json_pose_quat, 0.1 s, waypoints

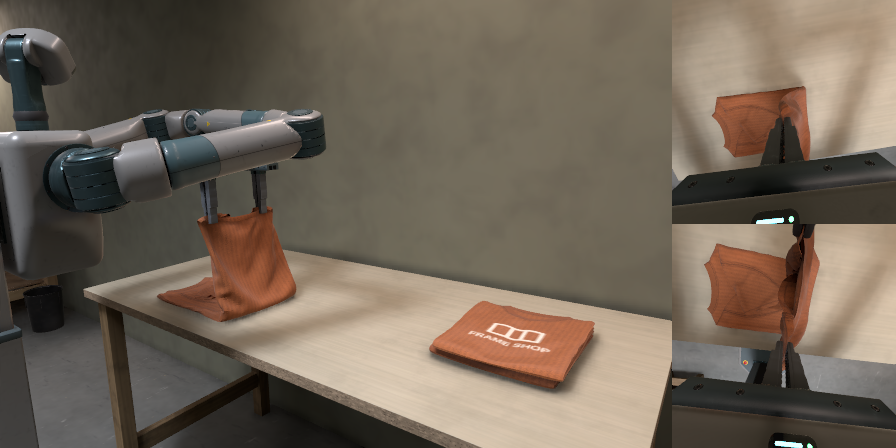R 435 -83 272, 0 -3 -100, -1 -100 3, 6. L 618 -85 272, 0 -3 -100, -1 -100 3, 3. Base. Camera -357 -1171 503, 76 62 -19, 63 -78 -3
{"right": {"position": [0.435, -0.083, 0.272], "rotation": [0.016, 1.000, -0.006, -0.001], "gripper": 0.006}, "left": {"position": [0.618, -0.085, 0.272], "rotation": [0.016, 1.000, -0.007, 0.000], "gripper": 0.003}, "base": [0.000, 0.000, 0.000]}

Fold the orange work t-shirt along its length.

{"right": {"position": [0.436, -0.061, 0.259], "rotation": [0.001, 1.000, -0.005, 0.001], "gripper": 0.007}, "left": {"position": [0.619, -0.063, 0.259], "rotation": [-0.008, 1.000, -0.003, 0.003], "gripper": 0.000}}
